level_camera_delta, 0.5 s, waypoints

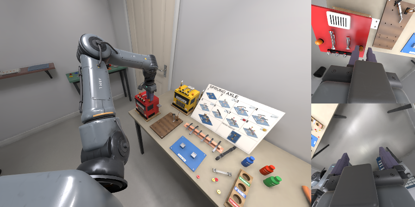R 291 49 -437, 0 100 0, 9 0 -100, 94. L -42 468 636, 0 100 0, 65 0 -76, 25. Base. Head 85 39. Camera 678, 0 63 77, 100 0 0

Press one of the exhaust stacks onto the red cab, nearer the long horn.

R500500500 L604499480500500500503 B500500500
